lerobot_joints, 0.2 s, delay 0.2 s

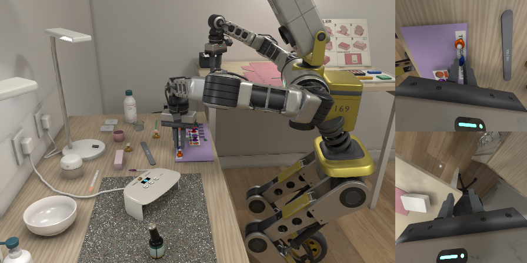R joints 100 72 -73 102 -81 115 -117, 386 -376 918, 0 0 -100, 50 87 0, 35. L joints 109 32 -113 97 105 -76 -35, 457 130 778, 0 0 -100, 100 -9 0, 12. Torso joints 223. Base. Camera 240 1172 1314, 13 -90 -42, -99 -15 0
{"right_j1.pos": 100.1, "right_j2.pos": 72.2, "right_j3.pos": -73.0, "right_j4.pos": 102.2, "right_j5.pos": -80.5, "right_j6.pos": 115.1, "right_j7.pos": -117.2, "right_grip.pos": 32, "left_j1.pos": 108.8, "left_j2.pos": 31.9, "left_j3.pos": -113.1, "left_j4.pos": 97.2, "left_j5.pos": 104.5, "left_j6.pos": -75.7, "left_j7.pos": -35.0, "left_grip.pos": 11, "t1.pos": 222.5, "forward.pos": 0.0, "left.pos": 0.0, "turn_left.pos": 0.0}

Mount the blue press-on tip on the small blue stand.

{"right_j1.pos": 100.2, "right_j2.pos": 72.2, "right_j3.pos": -73.0, "right_j4.pos": 102.2, "right_j5.pos": -80.5, "right_j6.pos": 115.1, "right_j7.pos": -117.3, "right_grip.pos": 32, "left_j1.pos": 111.4, "left_j2.pos": 25.5, "left_j3.pos": -108.5, "left_j4.pos": 94.9, "left_j5.pos": 108.7, "left_j6.pos": -79.9, "left_j7.pos": -44.6, "left_grip.pos": 8, "t1.pos": 221.9, "forward.pos": 0.0, "left.pos": 0.0, "turn_left.pos": 0.0}
